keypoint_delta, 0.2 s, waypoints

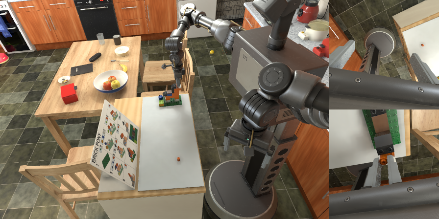R 15 915 1182, 0 100 0, -8 0 100, 14. L 204 616 410, 0 100 0, -82 0 57, 110. Base. Camera 1078, -6 69 72, 100 8 0

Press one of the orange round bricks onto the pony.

R499504499500500515502500486 L500500500 B500500500
